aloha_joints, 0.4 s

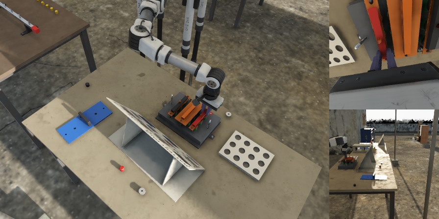R joints -10 97 -97 78 -82 85 102, 636 455 892, 0 0 -100, -25 -97 0, 15. Torso joints 627. Base. Camera 1342 541 1839, -54 -22 -81, -42 91 3
[-0.176, 1.686, -1.691, 1.367, -1.430, 1.477, 1.782, 0.14, 0.627, 0.000, 0.000, 0.000]

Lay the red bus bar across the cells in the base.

[-0.176, 1.684, -1.692, 1.366, -1.431, 1.475, 1.782, 0.25, 0.627, 0.000, 0.000, 0.000]
